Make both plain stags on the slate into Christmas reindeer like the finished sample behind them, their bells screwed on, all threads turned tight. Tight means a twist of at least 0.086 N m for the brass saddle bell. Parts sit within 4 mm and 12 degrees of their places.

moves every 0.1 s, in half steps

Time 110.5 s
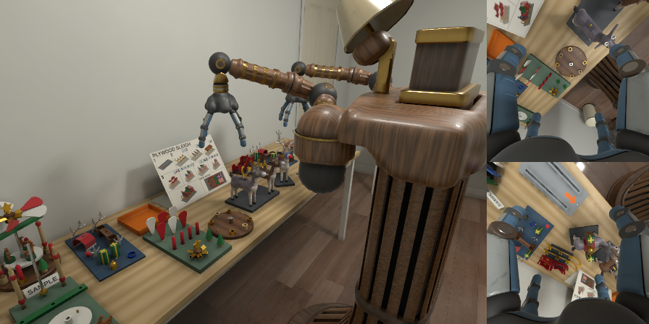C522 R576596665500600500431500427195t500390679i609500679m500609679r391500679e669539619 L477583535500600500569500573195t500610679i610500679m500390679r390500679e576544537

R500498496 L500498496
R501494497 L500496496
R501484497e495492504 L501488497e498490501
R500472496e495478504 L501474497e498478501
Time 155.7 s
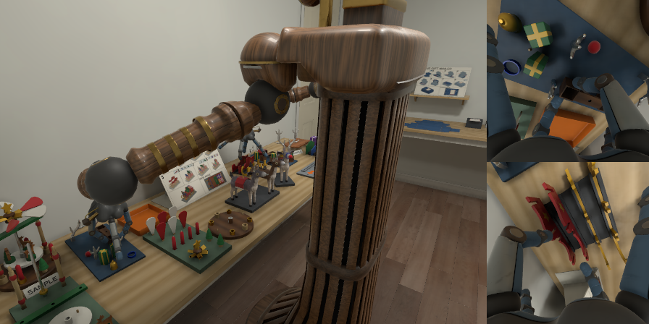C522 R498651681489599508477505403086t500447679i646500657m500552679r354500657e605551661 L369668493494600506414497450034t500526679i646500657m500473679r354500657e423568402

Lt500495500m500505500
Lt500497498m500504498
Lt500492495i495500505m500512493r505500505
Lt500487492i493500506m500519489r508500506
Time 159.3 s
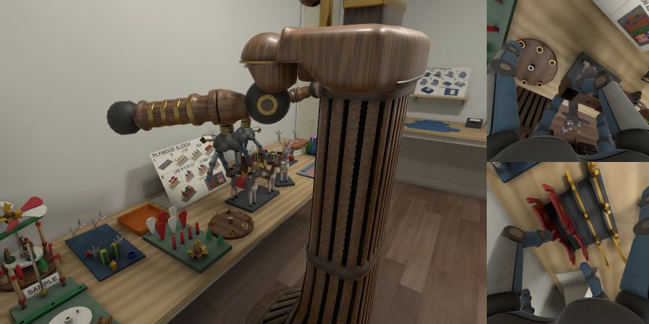C522 R498651681489599508477505403086t500447679i646500657m500552679r354500657e605551661 L485627558504600507438498578027t500523678i617500677m500476678r384500677e406549479

L545542522502516499500
L519544507
L504528498502502499500
hold
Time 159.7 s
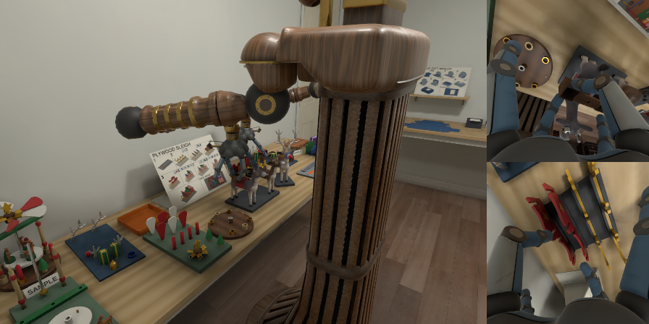C522 R498651681489599508477505403086t500447679i646500657m500552679r354500657e605551661 L489635560505600507442497581027t500523678i617500677m500476678r384500677e408555486

hold
hold
hold
hold
hold
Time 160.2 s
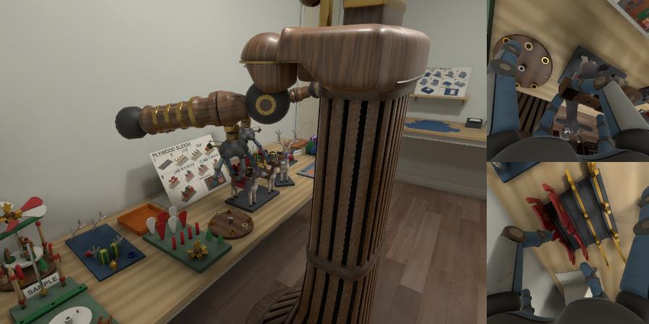C522 R498651681489599508477505403086t500447679i646500657m500552679r354500657e605551661 L489635560505600507442497581027t500523678i617500677m500476678r384500677e408555486

hold
L500500496
L498500495
hold
hold
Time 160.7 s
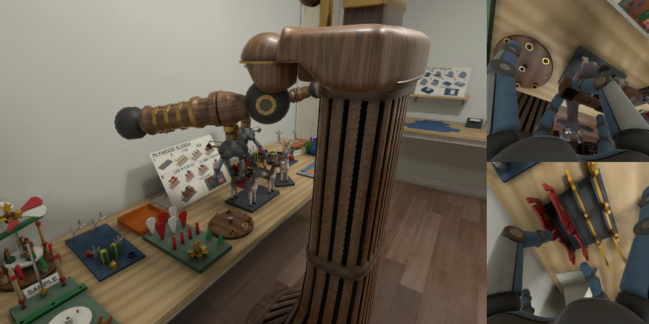C522 R498651681489599508477505403086t500447679i646500657m500552679r354500657e605551661 L488635560505600507442497581027t500523678i617500677m500476678r384500677e408555485

hold
L501502497501496497500
L501506497506490493500
L500506496507490492500
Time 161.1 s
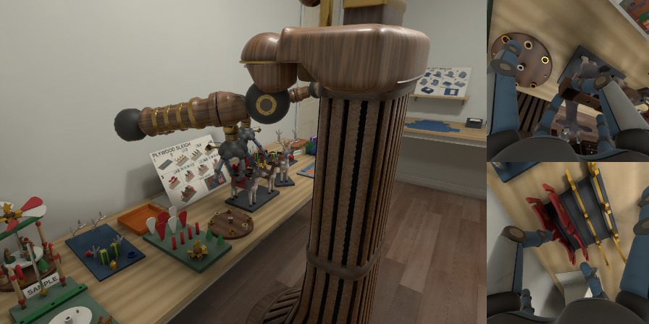C522 R498651681489599508477505403086t500447679i646500657m500552679r354500657e605551661 L489636560507599509439497579027t500523678i617500677m500476678r384500677e408557483

L500504496
L501506497
L501508497
L501510497
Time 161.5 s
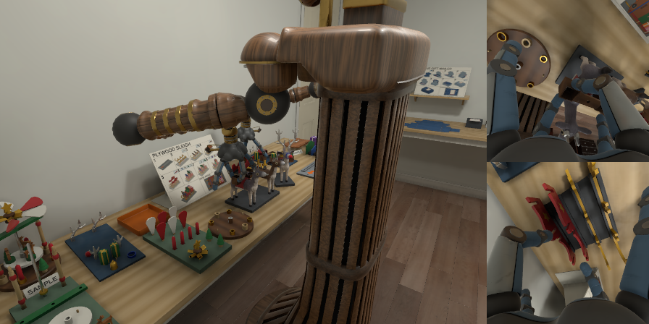C522 R498651681489599508477505403086t500447679i646500657m500552679r354500657e605551661 L489637560508599511437497578027t500523678i617500677m500476678r384500677e408559481

L501510497
L500510496
L500510496
L501508497
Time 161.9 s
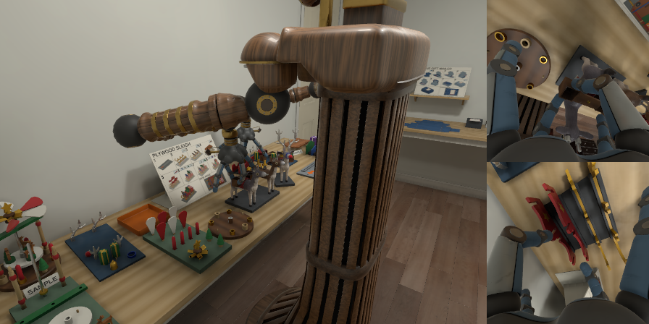C522 R498651681489599508477505403086t500447679i646500657m500552679r354500657e605551661 L489640560508599511437497578027t500523678i617500677m500476678r384500677e408560480

L501508497
L501508497
hold
hold
